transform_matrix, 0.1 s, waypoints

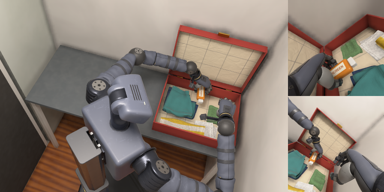R 565 -111 343, 34 26 -90, 71 56 43, 31, tips 15 24 124, 21 69 125, 4 70 126, -13 71 122, -27 72 109. L 688 97 134, 3 1 -100, -73 68 -1, 43, tips 14 -18 125, 21 -76 125, 4 -76 125, -12 -76 122, -28 -73 109. Base. Camera -203 -426 1484, 36 42 -83, 83 -56 7
right matrix: -0.617 0.711 0.336 0.565 0.787 0.558 0.263 -0.111 0.000 0.427 -0.904 0.343; gripper: 0.031; thumb: 0.015 0.024 0.124; index: 0.021 0.069 0.125; middle: 0.004 0.070 0.126; ring: -0.013 0.071 0.122; little: -0.027 0.072 0.109
left matrix: -0.682 -0.731 0.027 0.688 -0.731 0.683 0.010 0.097 -0.026 -0.013 -1.000 0.134; gripper: 0.043; thumb: 0.014 -0.018 0.125; index: 0.021 -0.076 0.125; middle: 0.004 -0.076 0.125; ring: -0.012 -0.076 0.122; little: -0.028 -0.073 0.109
base: 0.000 0.000 0.000

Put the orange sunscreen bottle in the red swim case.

right matrix: -0.618 0.714 0.329 0.564 0.787 0.560 0.261 -0.111 0.002 0.420 -0.907 0.343; thumb: 0.015 0.023 0.125; index: 0.021 0.070 0.125; middle: 0.004 0.069 0.125; little: -0.027 0.073 0.109
left matrix: -0.728 -0.685 0.035 0.706 -0.685 0.729 0.013 0.080 -0.034 -0.014 -0.999 0.121; gripper: 0.029; thumb: 0.015 -0.035 0.122; index: 0.020 -0.068 0.124; middle: 0.004 -0.072 0.125; ring: -0.013 -0.074 0.122; little: -0.027 -0.073 0.109
